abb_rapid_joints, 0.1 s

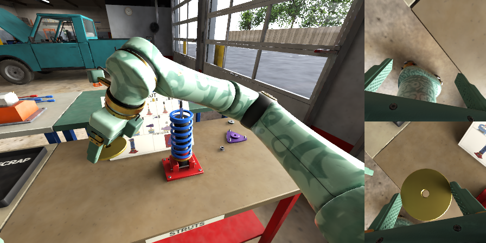R joints 108 32 -67 110 -134 106 4, 555 -54 290, 41 34 -85, 65 -76 1, 84. L joints 119 53 -103 113 127 -101 111, 502 239 138, 0 0 -100, 35 -94 0, 110. Torso joints 178. Base. Head -33 30. Camera 219 -48 515, 73 -47 -50, -54 -84 0
T_ROB_R: MoveAbsJ [108.2,31.5,-66.8,110.4,-133.6,105.5,3.7], vmax, fine, tool0;
T_ROB_R: g_MoveTo 84.4;
T_ROB_L: MoveAbsJ [118.5,52.6,-102.8,113.3,126.7,-101.1,111.4], vmax, fine, tool0;
T_ROB_L: g_MoveTo 110.0;
Set_torso [178.5];
Set_base [0.0,0.0,0.0];
Set_head [-32.5,29.7];

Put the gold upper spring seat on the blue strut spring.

T_ROB_R: MoveAbsJ [113.1,33.2,-63.0,115.2,-128.6,111.2,3.3], vmax, fine, tool0;
T_ROB_R: g_MoveTo 74.6;
T_ROB_L: MoveAbsJ [118.5,52.6,-102.9,113.2,126.6,-101.1,111.3], vmax, fine, tool0;
